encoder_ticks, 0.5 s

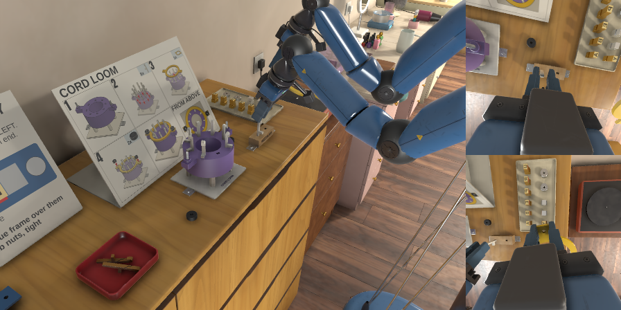R joints 10 25 113 0 -112 0, 599 -308 1194, 43 -8 -90, -18 -98 0, 23. L joints -33 33 85 -5 -95 12, 609 -97 1127, 38 -13 -92, -33 -94 0, 18. Torso joints 831. Camera 464 869 1676, 18 -80 -58, -97 -23 2
2163,2337,3328,2049,776,2049,23,1678,2427,3018,1988,963,2181,18,831

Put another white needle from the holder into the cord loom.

2163,2337,3328,2049,775,2049,10,1677,2407,2988,1988,1010,2185,18,831
